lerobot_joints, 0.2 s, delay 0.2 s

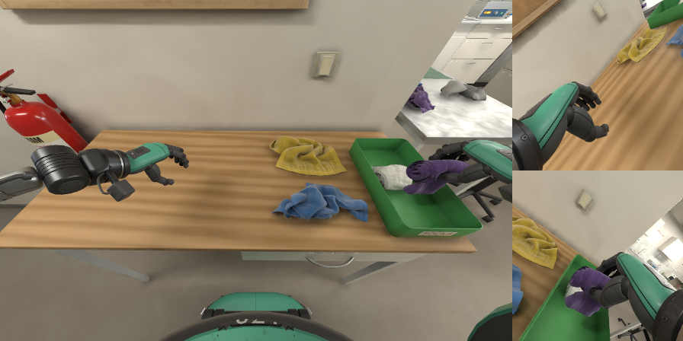R joints -32 40 53 132 63 -54 -1, 402 -445 1003, 41 -1 -91, 91 0 41, 15, tips 14 33 124, 22 63 125, 4 64 125, -13 60 122, -27 60 109. L joints 88 92 -98 134 56 -27 29, 438 221 952, 25 -15 -96, -83 48 -29, 44, tips 15 -18 124, 21 -77 125, 4 -76 125, -12 -77 121, -27 -78 109. Torso joints 265. Base. Head 0 43. Camera 126 -2 1316, 66 0 -75, 0 -100 0
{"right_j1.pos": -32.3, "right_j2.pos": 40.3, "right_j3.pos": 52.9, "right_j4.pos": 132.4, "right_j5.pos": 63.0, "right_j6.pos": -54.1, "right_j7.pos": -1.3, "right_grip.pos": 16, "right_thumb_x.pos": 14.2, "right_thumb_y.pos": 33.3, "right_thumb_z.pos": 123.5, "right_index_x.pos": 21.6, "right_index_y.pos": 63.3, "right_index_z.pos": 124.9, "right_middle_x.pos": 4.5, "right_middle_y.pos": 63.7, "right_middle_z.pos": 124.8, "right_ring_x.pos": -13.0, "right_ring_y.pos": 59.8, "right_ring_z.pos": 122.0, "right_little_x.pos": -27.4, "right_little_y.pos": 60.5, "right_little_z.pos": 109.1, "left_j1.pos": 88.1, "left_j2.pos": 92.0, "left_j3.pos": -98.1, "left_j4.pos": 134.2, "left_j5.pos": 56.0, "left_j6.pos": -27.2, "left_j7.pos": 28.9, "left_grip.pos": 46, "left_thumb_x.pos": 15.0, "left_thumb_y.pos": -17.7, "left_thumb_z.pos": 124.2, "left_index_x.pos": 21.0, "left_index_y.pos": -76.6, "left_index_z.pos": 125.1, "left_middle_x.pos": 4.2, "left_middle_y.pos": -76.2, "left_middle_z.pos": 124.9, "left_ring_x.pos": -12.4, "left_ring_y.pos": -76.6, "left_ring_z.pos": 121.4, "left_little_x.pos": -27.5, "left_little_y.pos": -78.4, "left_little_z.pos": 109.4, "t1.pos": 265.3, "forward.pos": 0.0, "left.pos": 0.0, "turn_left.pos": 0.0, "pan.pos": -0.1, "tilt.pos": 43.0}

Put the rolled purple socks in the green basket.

{"right_j1.pos": -32.4, "right_j2.pos": 40.2, "right_j3.pos": 53.0, "right_j4.pos": 132.9, "right_j5.pos": 62.6, "right_j6.pos": -54.2, "right_j7.pos": -0.9, "right_grip.pos": 1, "right_thumb_x.pos": 15.9, "right_thumb_y.pos": 41.3, "right_thumb_z.pos": 121.1, "right_index_x.pos": 20.7, "right_index_y.pos": 59.1, "right_index_z.pos": 123.6, "right_middle_x.pos": 3.7, "right_middle_y.pos": 61.9, "right_middle_z.pos": 124.1, "right_ring_x.pos": -12.7, "right_ring_y.pos": 59.3, "right_ring_z.pos": 121.2, "right_little_x.pos": -27.3, "right_little_y.pos": 60.4, "right_little_z.pos": 109.2, "left_j1.pos": 88.1, "left_j2.pos": 92.4, "left_j3.pos": -98.1, "left_j4.pos": 134.3, "left_j5.pos": 56.5, "left_j6.pos": -26.8, "left_j7.pos": 28.4, "left_grip.pos": 46, "left_thumb_x.pos": 14.9, "left_thumb_y.pos": -17.3, "left_thumb_z.pos": 125.0, "left_index_x.pos": 21.0, "left_index_y.pos": -76.7, "left_index_z.pos": 125.1, "left_middle_x.pos": 4.1, "left_middle_y.pos": -76.2, "left_middle_z.pos": 124.9, "left_ring_x.pos": -12.4, "left_ring_y.pos": -76.8, "left_ring_z.pos": 121.4, "left_little_x.pos": -27.4, "left_little_y.pos": -78.2, "left_little_z.pos": 109.4, "t1.pos": 265.4, "forward.pos": 0.8, "left.pos": -30.3, "turn_left.pos": 0.0, "pan.pos": -0.1, "tilt.pos": 43.0}
